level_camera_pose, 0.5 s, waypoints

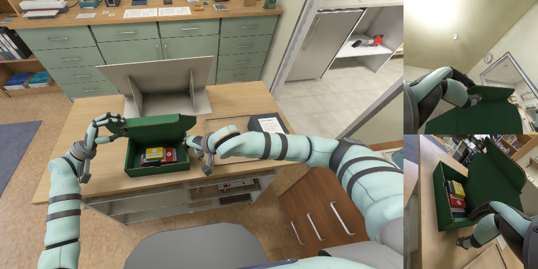R -28 518 312, -9 99 8, -76 -11 64, 49, tips 12 9 105, 18 70 105, 4 70 105. L -234 389 327, 89 14 44, 5 92 -39, 18, tips 16 -26 104, 19 -54 107, 8 -59 106. Base. Head -8 50. Camera 1451, 1 79 61, 100 -1 0
R493629328491599508424489564049t500500500i500500500m500500500 L442597332589514544505592461018t500500500i500500500m500500500 B500500500 E500500

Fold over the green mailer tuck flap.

R494624328492599506424490564049t500499500 L426596328589518542501591458050t497517501i499484498m495488500 E505497
